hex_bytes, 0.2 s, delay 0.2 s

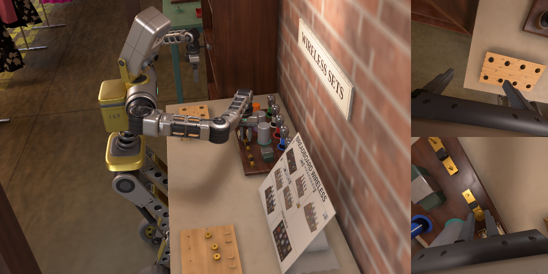R 97 1154 1602, 0 100 -8, -98 2 21, 22. L -127 1025 2003, 0 100 0, 9 0 -100, 110. Base. Camera 1216, -4 58 82, 100 7 0

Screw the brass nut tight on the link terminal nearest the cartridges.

7FF800800807810DA3D6A800800800800800800000800800800
